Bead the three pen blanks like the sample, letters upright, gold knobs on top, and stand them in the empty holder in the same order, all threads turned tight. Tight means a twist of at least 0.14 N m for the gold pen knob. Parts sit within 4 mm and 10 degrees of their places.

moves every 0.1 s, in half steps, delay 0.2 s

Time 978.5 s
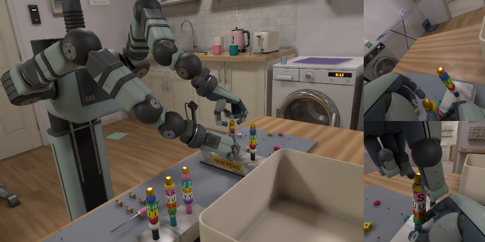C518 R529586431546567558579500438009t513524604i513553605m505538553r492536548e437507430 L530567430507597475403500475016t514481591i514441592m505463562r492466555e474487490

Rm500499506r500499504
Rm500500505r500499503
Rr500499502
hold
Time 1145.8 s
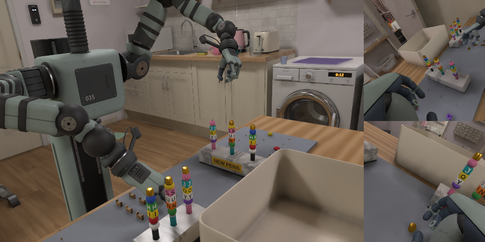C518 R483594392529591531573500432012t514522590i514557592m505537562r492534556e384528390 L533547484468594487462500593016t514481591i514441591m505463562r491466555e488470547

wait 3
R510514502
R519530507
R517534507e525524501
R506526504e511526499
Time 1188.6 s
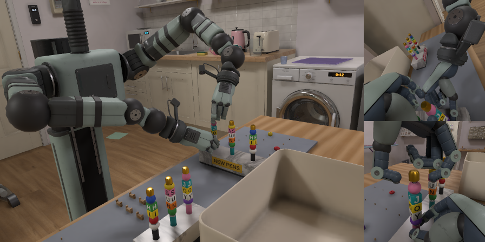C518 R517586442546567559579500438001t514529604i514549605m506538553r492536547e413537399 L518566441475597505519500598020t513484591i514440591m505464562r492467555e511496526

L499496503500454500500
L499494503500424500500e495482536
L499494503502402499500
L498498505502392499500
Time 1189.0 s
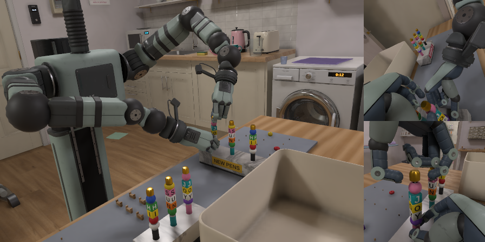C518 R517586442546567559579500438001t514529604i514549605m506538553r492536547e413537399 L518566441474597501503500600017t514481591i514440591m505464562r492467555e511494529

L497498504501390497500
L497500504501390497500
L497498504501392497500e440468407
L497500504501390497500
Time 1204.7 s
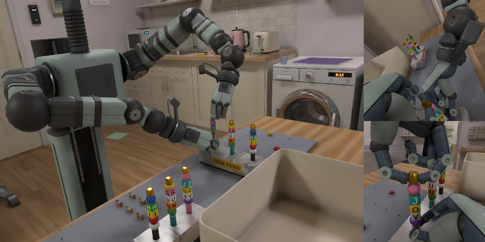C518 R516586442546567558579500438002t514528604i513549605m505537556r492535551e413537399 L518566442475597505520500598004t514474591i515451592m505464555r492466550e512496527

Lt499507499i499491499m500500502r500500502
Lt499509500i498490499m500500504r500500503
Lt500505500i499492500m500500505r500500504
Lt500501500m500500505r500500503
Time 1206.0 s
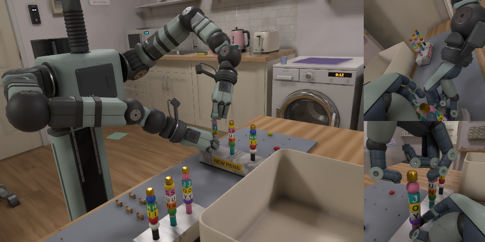C518 R517586442546567559579500438002t514529604i513549606m505537557r492535551e413537399 L518566442474597501504500600017t514481590i514440591m505464562r492466555e511494530

L499498503501390497500
L498498501501390497500
L497498504501390497500
L497498504501390497500
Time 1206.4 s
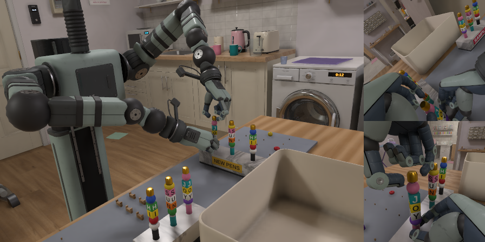C518 R517586442546567558579500438002t514529604i513549606m505537557r492535551e413537399 L518566442480597483435500576017t514481590i514440591m505464562r492466555e507487532

L496500502499392498500t500499500i500501500
L495504503500410500500e444516398
Ri500495498 L495506503502432499500t500496499i500504499r500500499
L496504502502462499500t500498500i500502500r500501500
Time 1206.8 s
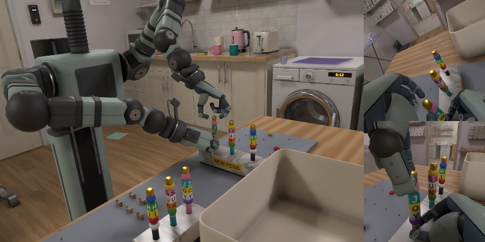C518 R516586442546567559579500438002t514529604i513549606m505537557r492535551e413537399 L519565442498596474400500506017t514481590i514440591m505464562r492466555e492481511

L496502502500486500500t500498500i500502500r500500499
Lt500501501i500500501r500500501
L499498503500500500500t500501500i500501500
hold
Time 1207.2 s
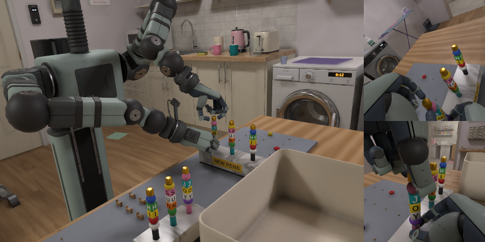C518 R517586442546567559579500438002t514528604i513549605m505537557r492535551e413537399 L518566442507596475403500474013t514479590i514443591m505464562r492467555e487484501

L501500502t500498499i500502499
L504500503t500499500i500501500
Lt501496500i501504500
Lt500496501i500504501
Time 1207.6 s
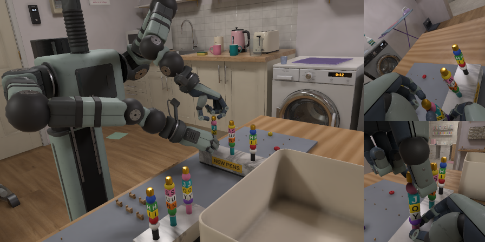C518 R516586442546567559579500438002t514528604i513549605m505537557r492535551e413537399 L519566442507596475403500474013t514479590i514444591m505464562r492466556e487484501

Li500504500
Lt500497500i500505500
Lt500497500i500505500
Li500505500
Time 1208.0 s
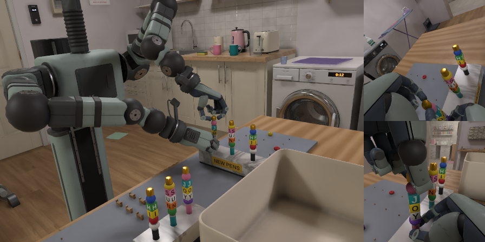C518 R517586442546567559579500438002t514528604i513549605m505537557r492535551e413537399 L519566442507597475403500474007t514475591i515448592m505464562r492466556e487484501

Lt500502500i500501500
Lt501499498i501503498r500500499
Lt501494496i501506496m500500498r500500497
Lt501490495i502508495m500500497
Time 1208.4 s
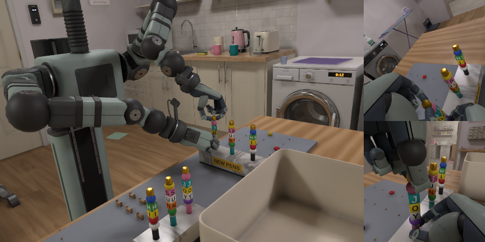C518 R517586442546567558579500438002t514528604i513549605m505537557r492535551e413537399 L519566442507597475403500474004t514474591i515451592m505464562r492466556e487484501

hold
L499498503500502500500t501491496i502509496m500500497r500500498
L499498503500520500500m500500497r500500498
L501496502500540500500t501491496r500500498
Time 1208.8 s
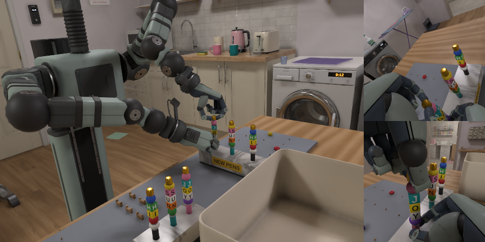C518 R517586442546567559579500438002t514528604i513549605m505537557r492535551e413537399 L519566442507597475403500474003t515473590i516452591m505464559r492466553e487484501

L503496501500562500500t501490496i500509495m500500497r500500498
L500496500498580501500
L500496500498588501500m500500498r500500498
L500498500498590501500
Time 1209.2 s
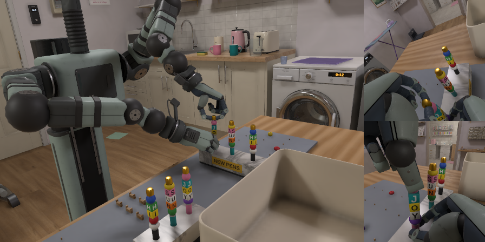C518 R516586442546567559579500438002t515528604i513549605m505537557r492535551e413537399 L519566442500597475400500501002t515472590i518453591m505464556r492466551e491482509

L499498498498590501500m500499498r500499498
L499498498498590501500
Rt499504499i501496499 L498496496500590500500e544544545
Rt499505499i501495499 L496496497500590500500
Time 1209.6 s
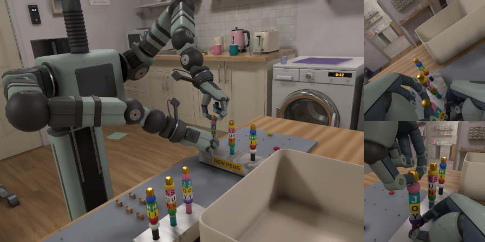C518 R517586442546567558579500438002t515528604i513548605m505537557r492535551e413537399 L519566442484597479421500562001t514472590i518453591m506463554r492466549e504485528

Rt499506498i501494498m500500499r500500499 L496498497498590501500t502491496r500499499
Rt500508498i501493498m500500498r500501498 L497498499498588501500
Rt500509497i501492497 L496498500500576500500
Rt500510497m500500498r500501498 L496498500500560500500t502492497i499508496
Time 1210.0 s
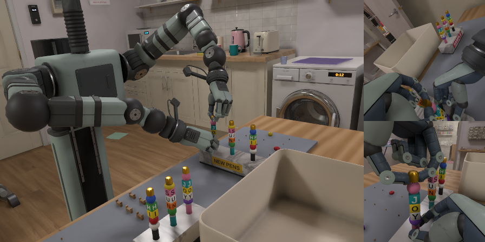C518 R517586442546567558579500438002t514528604i514548605m505537557r492535551e413537399 L518566442475597493475500597002t514472590i518453592m505463553r492465548e511493533

Rm500500498 L496498500500534500500t501497499i500503499
Rr500500498 Lt499500500i501500500
Rt500506498i501495498 Lt500501500i501499500
Rt499504499i500497499r499500500
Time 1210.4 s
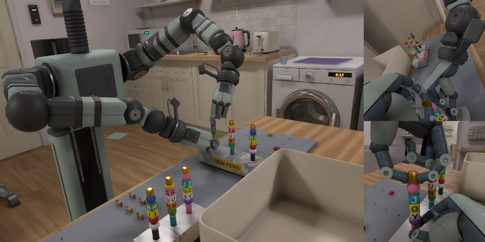C518 R517586442546567559579500438001t514528604i513548605m505538554r492536548e413537399 L518566441475597504519500598002t515472590i517453592m505463553r492464547e512496527

Rt500504499m500500502r500499502 Lt500501499i500499499
Rr500499503 Lt500502499i500498499
Rm500499503 Lt499506499i500492499m500501502r500501502
Lt499510501i498488500m500500505r500501504
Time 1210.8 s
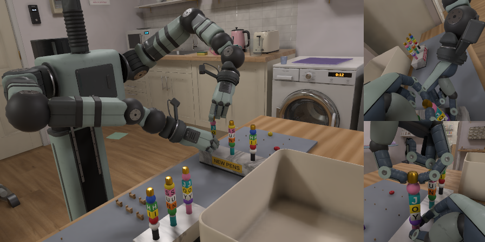C518 R517586442546567558579500438002t514528604i513548605m505537554r491536548e413537399 L518566442475597505519500598005t515474591i518451592m505463553r492464547e512496527

Lt499507501i496491500m500500506r500501504
Lt500503500i497495500m500500505r500501505
Lt500498500m500500505r500501504
Li499500500r500501504
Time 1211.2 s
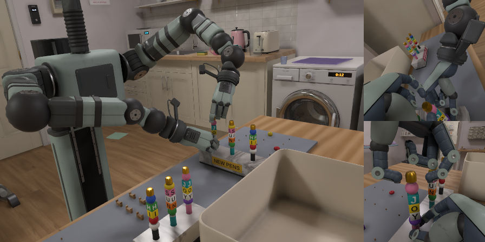C518 R517586442546567558579500438002t514528604i513549605m505536556r492535550e413537399 L518566442475597505519500598018t514483591i517441592m506463557r492465550e512496527

hold
L498498501500498500500
L498496501500480500500
L499494503500456500500
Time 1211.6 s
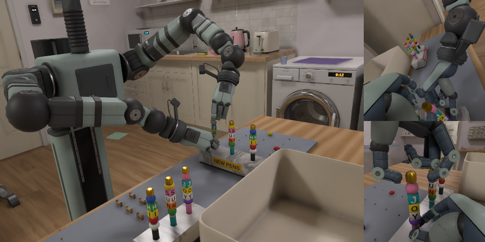C518 R517586442546567558579500438002t514528604i513549605m505536556r492535550e413537399 L518566442475597505519500598017t514481591i515440591m505463562r492467555e512496527

L498494505500428500500
L498494505500404500500
L498496505502394499500
L499498503502392499500e468464471
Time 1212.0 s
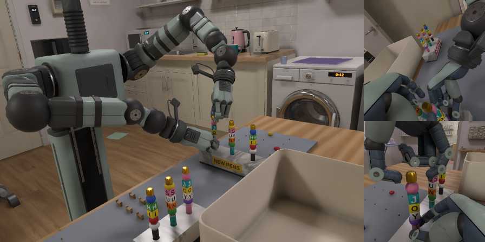C518 R517586442546567559579500438002t514528604i513549605m505536556r492535550e413537399 L518566442474597497488500599017t514481591i514440591m505463562r492467555e511493532

L499500503501390497500
L499498503501390497500
L496498502501390497500
L495500503501392497500i500501500
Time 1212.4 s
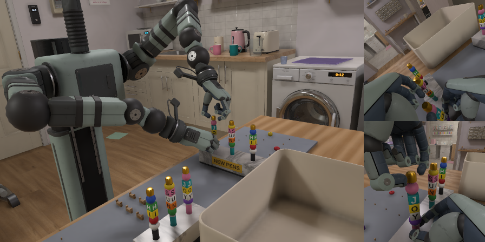C518 R517586442546567558579500438002t514528604i513549605m505536556r492535550e413537399 L519566442483596480421499561017t514481591i514440591m505463562r492467555e504485528

L495504503501408497500t500499500
L495506503500430500500t500498499i500503499r500500499
L496504502500462500500t501500500i500501500r500499500
L499502503500486500500t501500500
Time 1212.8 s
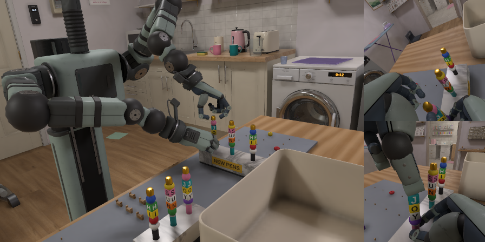C518 R516586442546567559579500438002t514528604i513549605m505536556r492535550e413537399 L519566442502597474400500491016t514480591i514441591m505463562r492467555e490482506

Lt500496499i500504499m500500499r500500499
Lt500498500i500501500m500500501r500500501
Lt500497499i500503499m500501500r500501500
Lt500500501i500499501m500500501r500500501
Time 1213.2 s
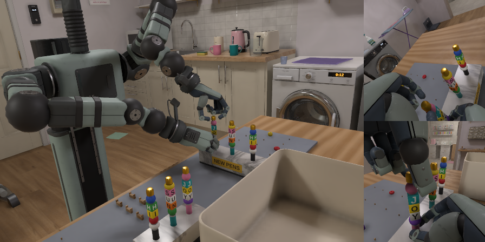C518 R517586442546567559579500438002t514528604i513549605m505536556r492535550e413537399 L519566442507596474403500474014t514479590i514443591m505463562r492466555e486484501

hold
hold
Li500500501
Lt500496500i500504500
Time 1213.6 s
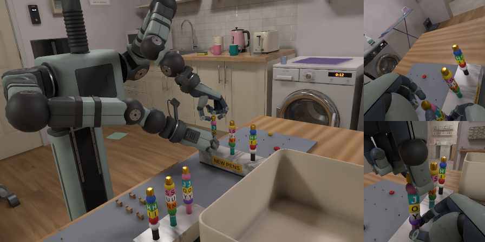C518 R516586442546567559579500438002t514528604i513549605m505536556r492535550e413537399 L519566442507596475403500474011t514477590i514444591m506463562r492466556e486484501

L499498503t500495500i500505500
Li501505500
Li501505500
Lt500503500i500505500
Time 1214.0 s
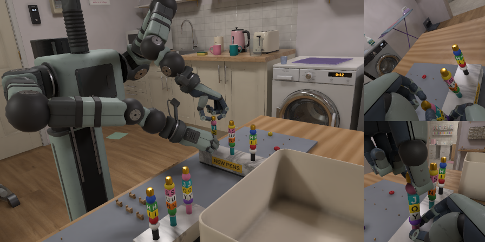C518 R517586442546567559579500438002t514528604i513549605m505536556r492535550e413537399 L519566442507597475403500474008t514475591i515446592m506463563r492466556e486484501

Li500505500
Lt500501499i500501499
Lt501495497i501503497m500500498r500500498
Lt501491496i501506495m500500497
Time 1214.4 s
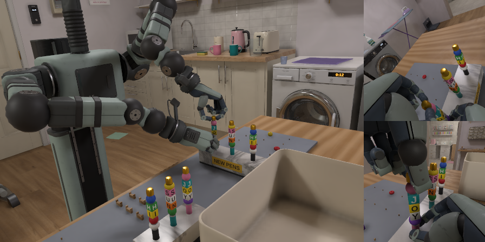C518 R517586442546567559579500438001t514528604i513549605m505536556r492535550e413537399 L519566442507597475403500474006t514476591i515451592m506463563r492466556e486484501

Lt501491496i501508495r500500497
Lt501491497i502508496m500500497
Lm500500497r500500498
L496498502500516500500r500500498
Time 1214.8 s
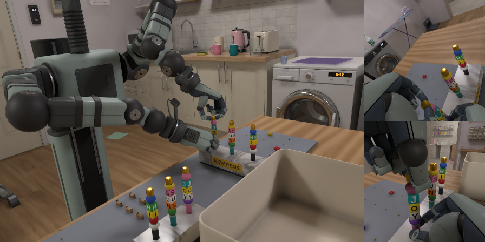C518 R517586442546567559579500438002t514528604i513549605m505536556r492535550e413537399 L519566442507597475403500474003t514473590i516452590m506463560r492466554e486484501

L498496501500536500500t501491496i501509496m500500497r500500498
L501496502500560500500r500500498e545492561
L501498502500578500500
L501498502499586503500m500500498r500500498
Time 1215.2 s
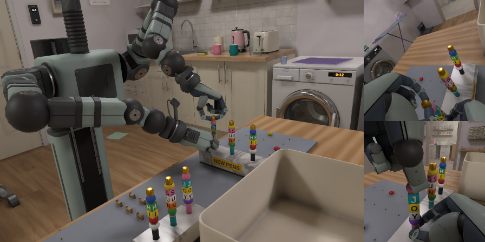C518 R516586442546567559579500438002t514528604i513549605m505536556r492535550e413537399 L519566442504597474401500486002t514473590i518453591m506463557r492466551e488483504

L500498500499590503500
L499498498498590501500
L499498498498590501500t503491496m500499498r500499498
Rt500506498i501495498 L499498498498590501500
